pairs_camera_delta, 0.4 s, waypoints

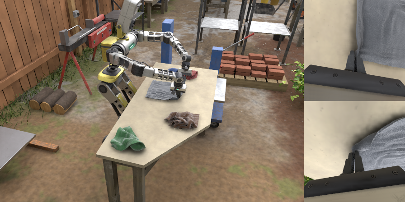R 205 -40 1872, 10 60 79, -96 -16 24, 5. L 263 -148 2041, -10 96 25, -96 -16 23, 3. Base. Camera 1803, 1 -83 -56

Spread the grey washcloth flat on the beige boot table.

R: position x=+7 y=+8 z=+2 rotation rx=+0.0 ry=-0.1 rz=+0.3 grip=-1 | L: position x=+7 y=+7 z=+3 rotation rx=+0.4 ry=-0.4 rz=+0.5 grip=+1
